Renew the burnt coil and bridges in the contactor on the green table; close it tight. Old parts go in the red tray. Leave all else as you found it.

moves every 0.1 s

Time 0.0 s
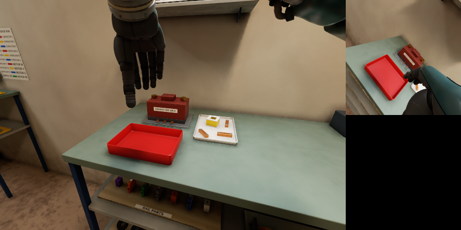C524 R486525327500600500496500600096t515488623i521606624m504606625r487607622l472604602e563504283 E497524

R499500499
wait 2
Re501498501
hold
Re502495502
Re503494503
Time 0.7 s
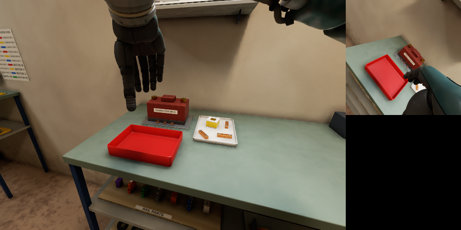C524 R486527327500600500496500600096t515488623i521606624m504606625r487607622l472604602e563505283 E497524

R499500499e504493503
Re503493503
Re503492503
Re504491503
Re504490504
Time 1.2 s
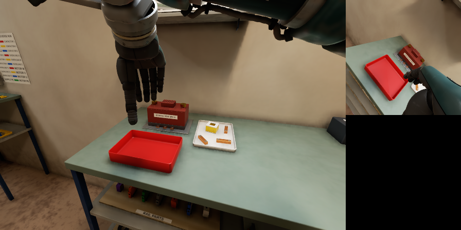C524 R486533327499600500496500600096t515488623i521606624m504606625r487607622l472604602e565506284 E497524

Re504490504
Re504489504
Re504488505
Re504487505
Re504486505
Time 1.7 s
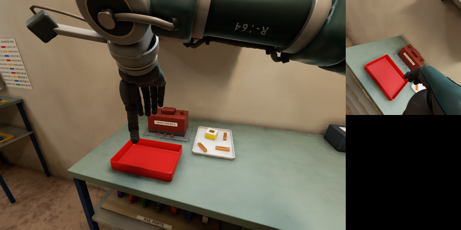C524 R486543327500600500496500600096t515488623i521606624m504606625r487607622l472604602e567509286 E497524

Re504485505
Re504485505
Re503486505
Re503487505
Re503487505
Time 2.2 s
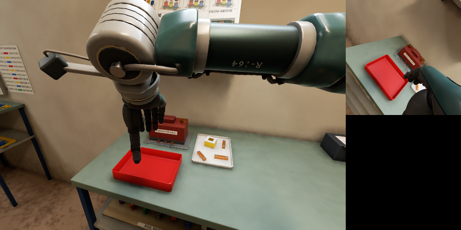C524 R486554327500600500496500600096t515488623i521606624m504606625r487607622l472604602e569512289 E497524

R500500499e502487505
Re502487506
R499500499e501486506
Re501485506
Re500485506
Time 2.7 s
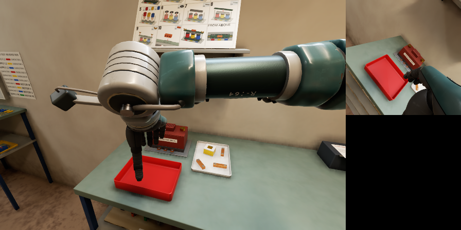C524 R486565327500600500496500600096t515488623i521606624m504606625r487607622l472604602e569516291 E497524

Re500485506
Re500485506
Re500486506
Re499487506
Re499487506
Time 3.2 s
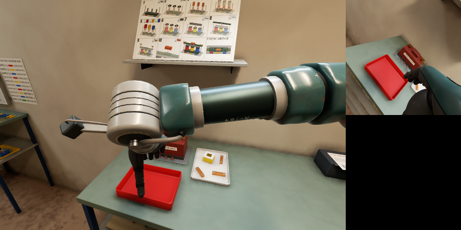C524 R486575327499600500496500600096t515488623i521606624m504606625r487607622l472604602e569518294 E497524

Re499487506
Re499487506
Re498487506
Re498488507
R499499499e498488507
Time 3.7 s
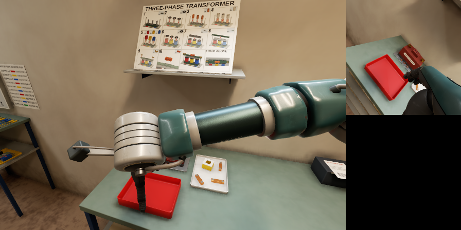C524 R486587327499600500496500600096t515488623i521606624m504606625r487607622l472604602e568523297 E497524

Re498487507
Re497487507
Re497488507
Re497490506
Re498492505
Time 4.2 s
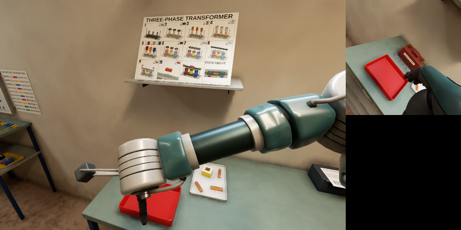C524 R486597327499600500496500600096t515488623i521606624m504606625r487607622l472604602e567526301 E497524

Re498493504
Re498494503
Re499495503
Re499496503
R499499499
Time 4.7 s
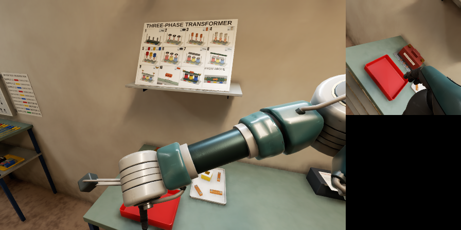C524 R486603327499600500496500600096t515488623i521606624m504606625r487607622l472604602e566529303 E497524

Re499497502
hold
R499498499
hold
hold
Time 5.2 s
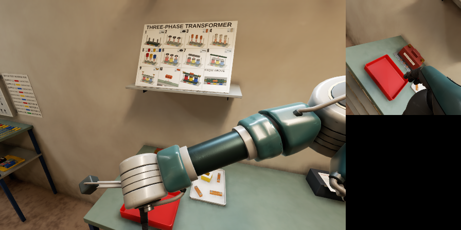C524 R486605327499600500496500600096t515488623i521606624m504606625r487607622l472604602e565529303 E497524

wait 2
R499500498500501500500
R498501496499502502500
R496502492496503504500e502500501
R495503489492504507500e504499499
R493505485489506510500e506500499
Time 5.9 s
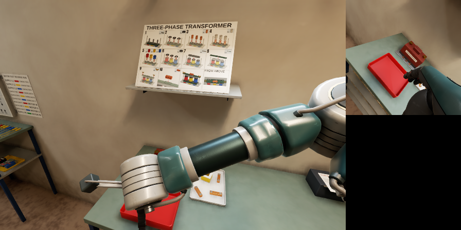C524 R485606324493600494500506600096t515488623i521606624m504606625r487607622l472604602e566529303 E497524

R491505481487509513500e508502498
R489503478484512515500e508502498
R486501475480514517500e510502497
R483498473477517519500e511502497
R481494471474520521500e513502496
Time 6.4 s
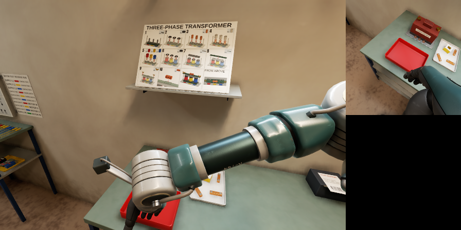C524 R478607313465589471514535593096t515488623i521606624m504606625r487607622l472604602e570530302 E497524

R479488472471524523500e514502496
R478481474468527523500e516504496
R477475478465530524500e516504495
R477469483462533524500e517505494
R479464491459535524500e518505493
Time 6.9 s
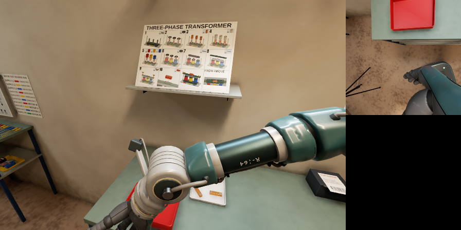C524 R464594299414536465522590538096t515488623i521606624m504606625r487607622l472604602e577531299 E497524

R482459500456537525500e519506493
R486457511453539525500e520507493
R492457521451540524500e519508493
R499460530449540524500e519509492
R508465537448541525500
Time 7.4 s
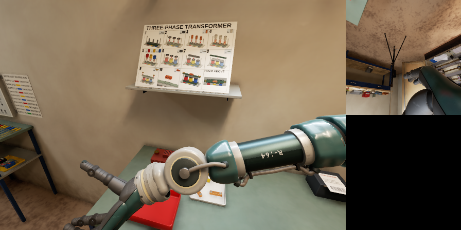C524 R458570310405487529474585453096t515488623i521606624m504606625r487607622l472604602e586532295 E497524

R517472543447541526500
R525480546447540527500
R532490546448540527500
R539500543449540527500
R544509538451540527500e516506489
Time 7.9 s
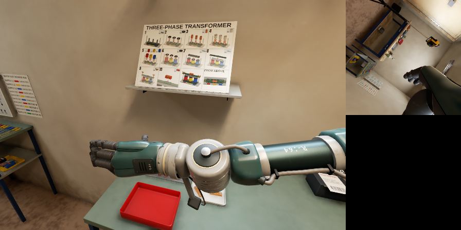C524 R475563336456514589410499456096t515488623i521606624m504606625r487607622l472604602e595536290 E497524

R548516532453540526500e515505489
R550521524457539525500e515506489
R550527515460539524500e514506489
R549530507463539522500e512506490
R547531499466538520500e512506490
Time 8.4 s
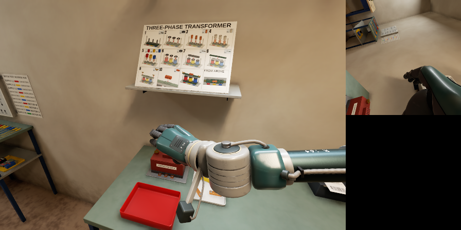C524 R503578347497572570423454544096t515488623i521606624m504606625r487607622l472604602e603539284 E497524

R544531493469536517500e511505490
R540529487472534515500e509505491
R536527483476531512500e509504491
R532524481479529509500
R527520480481526507500
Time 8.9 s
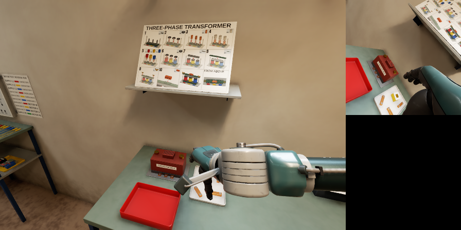C524 R525594339503596526478475594096t515488623i521606624m504606625r487607622l472604602e608542279 E497524

R523517480484522505500
R518514481487519504500
R514510483489515502500
R510507487492511501500
R507504491495508501500
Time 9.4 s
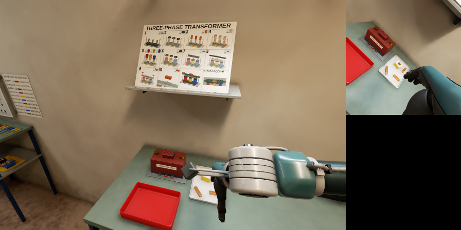C524 R535601330500600503512497599096t515488623i521606624m504606625r487607622l472604602e610544277 E497524

R503502494497505500500
hold
hold
R499500499
R499500499
hold
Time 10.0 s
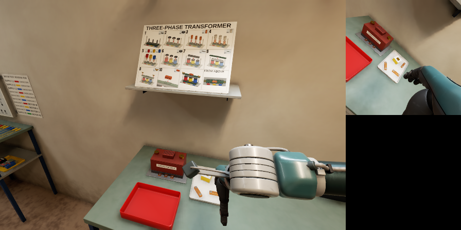C524 R536602328500600500516500599096t515488623i521606624m504606625r487607622l472604602e610544277 E497524

hold
R498499498
R497499498
hold
hold
hold
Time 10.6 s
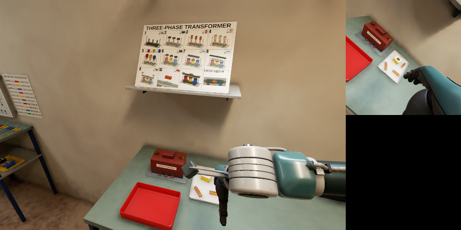C524 R536602328500600500516500599096t515488623i521606624m504606625r487607622l472604602e610544277 E497524

B501501500
B505504499
B513511496
B523519494
B532527492
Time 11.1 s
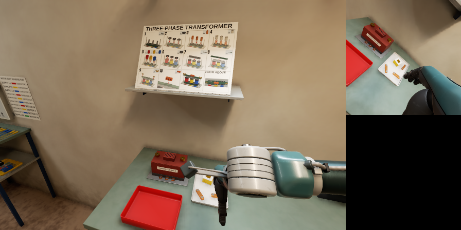C524 R535602329500600500516500599096t515488623i521606624m504606625r487607622l472604602e609544278 E497524

B539533491
B544538489
B548541488
B550542487
B551542486
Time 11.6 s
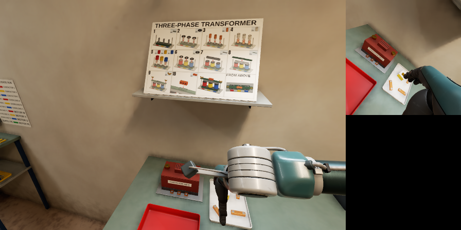C524 R536602328500600500516500599096t515488623i521606624m504606625r487607622l472604602e612544276 E497524

B550542487
B547540488
B543537489
B537532490
R500499497 B531526492
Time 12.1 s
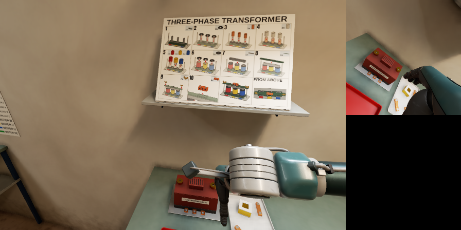C524 R536602328500600500516500599096t515488623i521606624m504606625r487607622l472604602e612544275 E497524

B522519494
B514511496
hold
hold
hold
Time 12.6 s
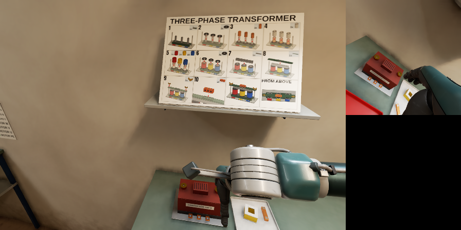C524 R536602327500600500516500599096t515488623i521606624m504606625r487607622l472604602e611544276 E497524

hold
hold
hold
hold
hold
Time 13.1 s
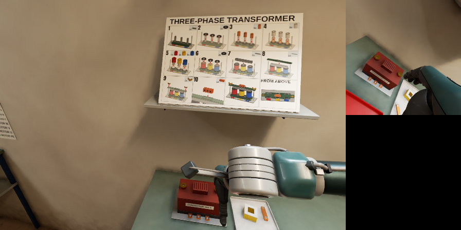C524 R536602328500600500516500599096t515488623i521606624m504606625r487607622l472604602e610544277 E497524

hold
E493510
E477536
E456569
E438597
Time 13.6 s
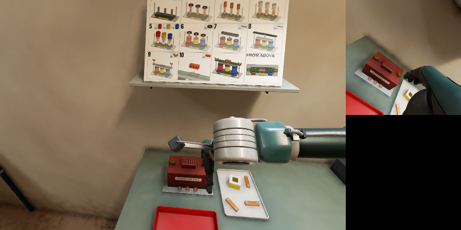C534 R525598331500600500505500600096t515488623i521606624m504606625r487607622l472604602e604540289 E491533

E431608
E438598
E456569
hold
hold
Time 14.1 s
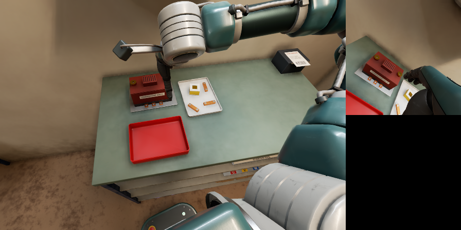C557 R498590336500600500480500598096t515488623i521606624m504606625r487607622l472604602e585532315 E477556

hold
hold
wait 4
Ri501500500r500487501l500497502
Ri502500500m501500500r500460494l502476507
Rm502500500r502439468l506444494
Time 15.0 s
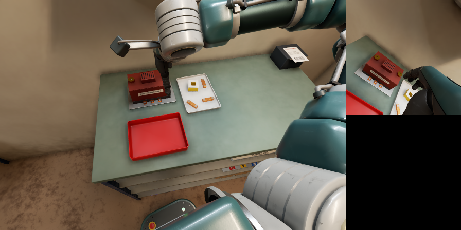C558 R497589336500600500479500598096t515488623i522605624m504606625r487579620l473590608e584531316 E476557

Ri502500500m502500500r503448451l507438465
Rr502474452l505460454
Rr501495473l502489463
Rr500500490l500501487
Rt500501500i500497501m500499500r500500497l500502494
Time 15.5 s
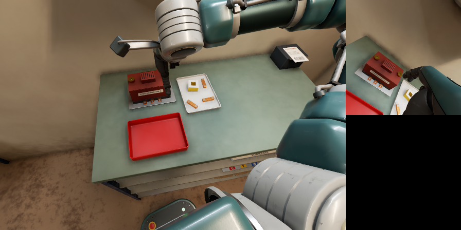C558 R497589336500600500479500598096t515488623i524605624m506606625r490540567l479538562e584531316 E476557

R499501502500506500500t500506501i500490501m500493500
R498502508500515500500t500511501i500485501m500488500
R497506516500527500500t500515501i500488500m500488500
R496511522500537500500t500513501i500490500m500488500e463493517
R496515526500543500500t500512500i500489500m500488500e457496518
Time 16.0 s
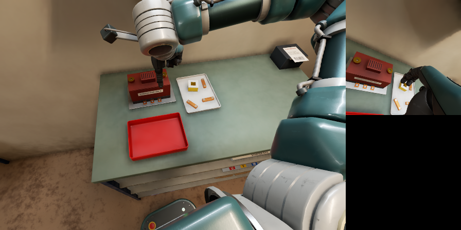C558 R496593345500600499523501597070t515504625i524588626m506591625r490540566l478539559e573529322 E476557

R496516528501546499500t500512500i500489500m500488500e455501518
R497517528501547499500t500511500i500489500m500488500e456508517
R497517528501547500500t500511500i500495500m500489500e459511514
R497518527500546500500t500503500i500495500m500495500e459510511
R497518527500546500500t500502500m500496500e458507508
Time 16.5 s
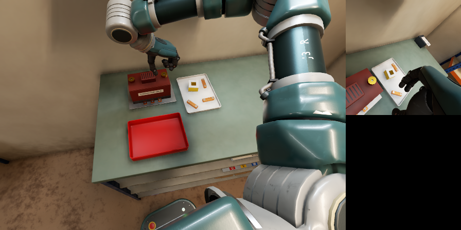C558 R495603360500600499589500546043t515518625i524575626m506575625r490540566l478539559e551532329 E476557

R496517528501547500500m500499500e460513507
R496518529501547500500t501514497i499493498m500493498r500500499l501500499e459517505
R497518528501545500500t500503500i500499500m500499500r500501500l501500500e460519503
R497516527501543500500i500501500e460527503
R498513522501536500500r500500501e468529501
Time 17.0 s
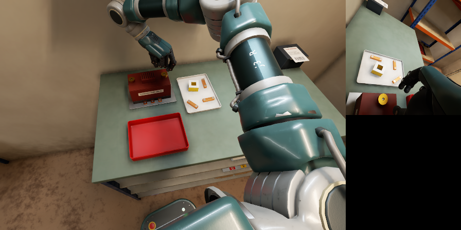C558 R494612375501600500594499466036t515522624i524573625m506573625r490541566l479539559e530541332 E476557

R499510516501527501500
R499505508501515501500
hold
hold
R500499499500500500500
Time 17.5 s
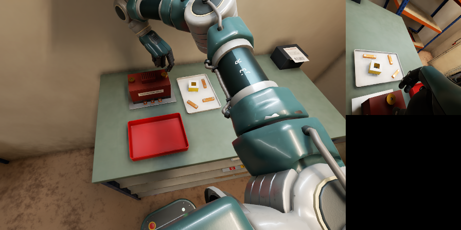C558 R493615379500600500586500449038t515521625i524573625m506573625r490540566l479539559e523548332 E476557

hold
hold
hold
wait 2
R501498498
hold
